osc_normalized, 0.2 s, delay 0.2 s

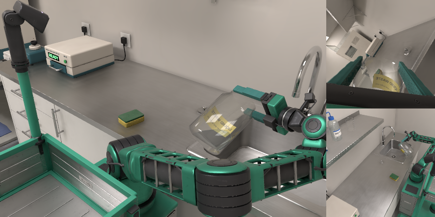R 587 -281 378, 29 95 -13, 42 -25 -87, 97. Camera -283 -677 859, 66 57 -49, 65 -76 0

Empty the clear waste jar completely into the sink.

[0.037, -0.087, -0.141, -0.008, 0.202, -0.101, -0.36]
